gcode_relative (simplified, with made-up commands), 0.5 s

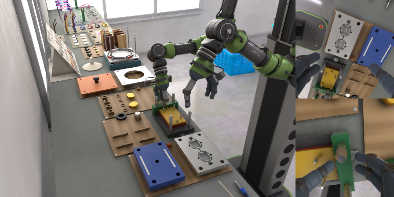R 472 -156 68, -3 -4 -100, -3 -100 4, 34, tips 0 -26 145, 12 26 147, -12 25 147. L 467 165 263, 0 0 -100, 97 26 0, 87, tips 0 53 145, 12 -51 147, -12 -51 147. Base. Camera 884 830 737, -28 -81 -52, -94 34 -3

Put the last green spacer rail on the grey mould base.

T1 G91 G1 X-19.3 Y-54.6 Z0.9 A0.5 B-1.2 C-29.6 S36.2
T2 G91 G1 X0.0 Y0.0 Z0.0 A0.0 B0.0 C0.0 S87.7
